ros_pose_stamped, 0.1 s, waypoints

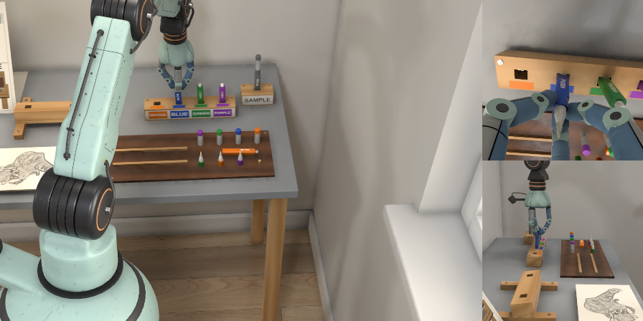R 566 117 905, 0 1 -100, 6 -100 -1, 8, tips 0 -15 147, 0 10 142, -10 3 146. Base. Camera -658 -606 2015, 65 29 -70, 41 -91 1
pose: {position: {x: 0.5660, y: 0.1173, z: 0.9054}, orientation: {x: -1.000, y: -0.029, z: 0.000, w: 0.005}}
gripper: {position: 0.0077}
thumb: {thumb_x: 0.0000, thumb_y: -0.0147, thumb_z: 0.1470}
index: {index_x: -0.0004, index_y: 0.0101, index_z: 0.1424}
middle: {middle_x: -0.0103, middle_y: 0.0031, middle_z: 0.1456}
base: {forward: 0.0000, left: 0.0000, turn_left: 0.000}

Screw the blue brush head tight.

pose: {position: {x: 0.5711, y: 0.1199, z: 0.9051}, orientation: {x: -1.000, y: -0.027, z: 0.002, w: 0.004}}
gripper: {position: 0.0000}
thumb: {thumb_x: 0.0000, thumb_y: -0.0020, thumb_z: 0.1409}
index: {index_x: 0.0041, index_y: 0.0011, index_z: 0.1427}
middle: {middle_x: -0.0029, middle_y: -0.0059, middle_z: 0.1397}
base: {forward: -0.0002, left: 0.0002, turn_left: 0.000}
